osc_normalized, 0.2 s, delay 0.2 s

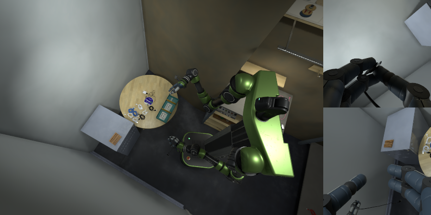R 494 -298 796, 70 46 -55, -1 -76 -65, 30, tips 0 -24 145, 12 23 146, -12 23 146. L 463 57 593, 84 -53 -9, 32 62 -72, 0, tips 0 3 144, 12 -10 147, -12 -1 146. Base. Camera 523 303 1984, 3 -36 -93, -99 -10 1

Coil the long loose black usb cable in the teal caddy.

[0.000, 0.000, 0.000, 0.000, 0.000, 0.000, 0.52, 0.000, 0.000, 0.000, 0.000, 0.000, 0.000, 0.000, 0.000, 0.000, 0.001, 0.004, 0.011, 0.065, -0.073, 0.041, 1.00, 0.000, 0.000, 0.000, 0.000, 0.000, 0.000, 0.000, 0.000, 0.000, 0.000, 0.000, 0.000]
